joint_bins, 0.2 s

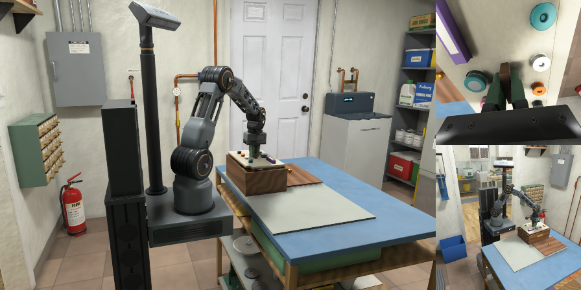R joints -38 22 103 0 56 -52, 405 275 155, -3 -2 -100, -100 -1 3, 12. Torso joints 470. Base. Camera -107 -965 561, 25 93 -26, 96 -26 -1

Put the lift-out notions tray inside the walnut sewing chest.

128 129 128 128 127 128 0 128 128 128 128
